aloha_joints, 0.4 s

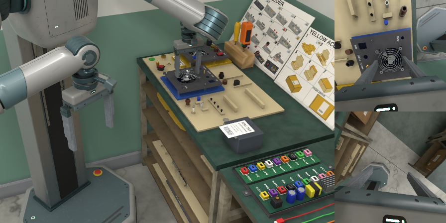R joints 67 49 -68 129 -100 102 -104, 467 -232 300, 0 0 -100, 0 -100 0, 128. L joints 72 11 129 122 -54 -73 7, 218 550 77, 0 1 -100, -47 -88 0, 90. Torso joints 839. Base. Camera 1230 -819 1027, -52 64 -57, 77 64 1
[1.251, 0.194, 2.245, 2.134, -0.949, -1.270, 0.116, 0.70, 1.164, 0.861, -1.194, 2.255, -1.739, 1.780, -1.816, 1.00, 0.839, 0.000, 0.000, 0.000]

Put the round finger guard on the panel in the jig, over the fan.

[1.236, 0.185, 2.267, 2.129, -0.928, -1.265, 0.115, 0.63, 1.164, 0.862, -1.194, 2.255, -1.739, 1.779, -1.816, 1.00, 0.839, 0.000, 0.000, 0.000]
